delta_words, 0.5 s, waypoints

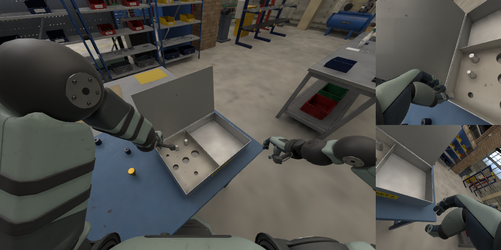R 347 484 269, 0 100 1, 1 -1 100, 31, tips 12 17 105, 20 61 105, 6 61 105, -8 34 55. L -137 530 335, -1 100 1, 8 1 -100, 7, tips 13 -30 105, 19 -47 105, 5 -52 106, -8 -36 47. Base. Head 0 49. Camera 683, 0 75 66, 100 0 0

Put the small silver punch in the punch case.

R right 0 close 1t500500500i500500500r500500499 L right 24 down 48 away 6 cw 2 close 7t500488496i499504499m500509496r500501501 B500500500 E499498
